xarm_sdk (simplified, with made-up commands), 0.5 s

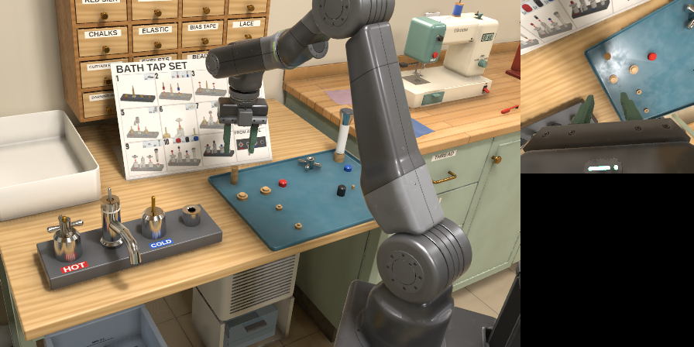R 501 -325 150, 0 1 -100, -89 -47 -1, 48. Camera 158 769 760, 22 -83 -51, -95 -30 9
arm.set_servo_cartesian([501.4, -325.3, 150.1, -179.5, 0.4, -62.3])
arm.set_gripper_position(375)

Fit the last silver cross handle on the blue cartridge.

arm.set_servo_cartesian([440.9, -431.4, 126.5, -179.7, 0.0, -55.3])
